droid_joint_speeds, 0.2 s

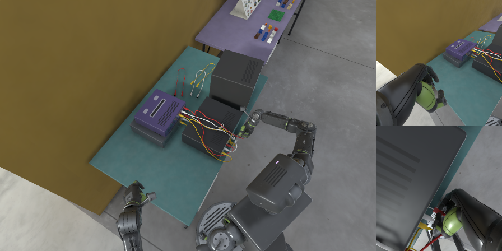R joints 43 65 -68 78 100 -60 79, 428 -350 35, -10 84 -53, 20 -50 -84, 0, tips 18 35 106, 19 56 108, 6 45 62, -10 43 56, -22 42 51. L joints 87 95 -59 120 106 -71 36, 377 335 419, 0 -42 -91, -100 0 0, 11, tips 18 -28 106, 18 -65 107, 6 -44 74, -10 -40 66, -21 -39 59. Torso joints 455. Base. Camera 69 343 1391, 40 -31 -86, -61 -79 0

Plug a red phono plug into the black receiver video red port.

[0.02, -0.03, 0.00, -0.03, -0.01, -0.02, 0.00, 1.00, 0.000, 0.000, 0.000, 0.000, 0.000, 0.000, 0.000, 0.000, 0.000, 0.000, 0.000, 0.000, 0.000, 0.000, 0.000, 0.00, 0.00, 0.00, 0.00, 0.00, 0.00, 0.00, 0.88, 0.000, 0.000, 0.000, 0.000, 0.000, 0.000, 0.000, 0.000, 0.000, 0.000, 0.000, 0.000, 0.000, 0.000, 0.000, 0.000, 0.000, 0.000, 0.00]
